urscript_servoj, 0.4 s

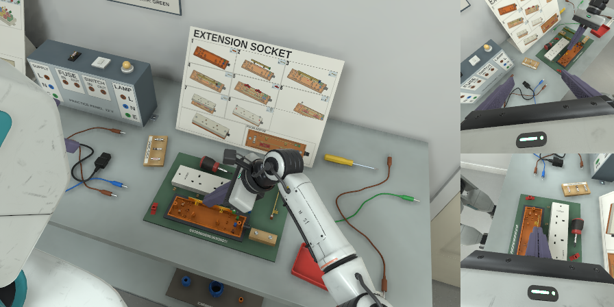R joints 67 46 -66 96 -78 74 -49, 475 -100 58, -4 59 -81, 100 6 0, 0. L joints 64 61 -21 133 -88 97 26, 413 204 266, 52 -39 -76, -61 -80 0, 128. Torso joints 337. Camera 51 -293 821, 59 21 -78, 36 -93 3
servoj([1.1628, 0.8003, -1.1465, 1.6778, -1.3662, 1.2956, -0.8634]) # right
rq_move(254) # right
servoj([1.1084, 1.0605, -0.3610, 2.3134, -1.5356, 1.6888, 0.4562]) # left
rq_move(0) # left
set_torso([0.337])

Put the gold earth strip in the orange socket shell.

servoj([1.1409, 0.7986, -1.1551, 1.6728, -1.3817, 1.2753, -0.8759]) # right
rq_move(255) # right
